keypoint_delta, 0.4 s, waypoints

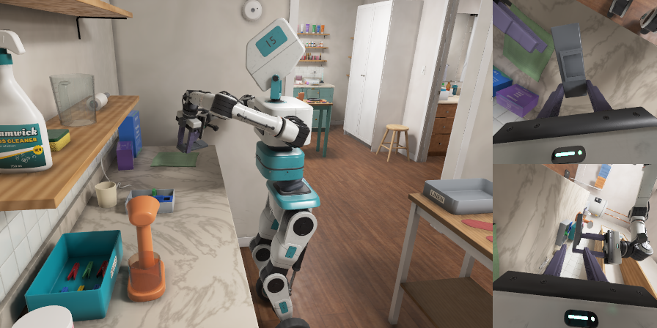R -261 490 1721, -12 18 -98, 21 -96 -20, 42. L -287 503 1598, -22 96 20, 69 29 -67, 55. Base. Camera 666, 1 34 94, 100 -2 0

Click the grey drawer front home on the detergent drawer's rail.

R494508451499499499499498500 L500500500493497507507503493 B500500500
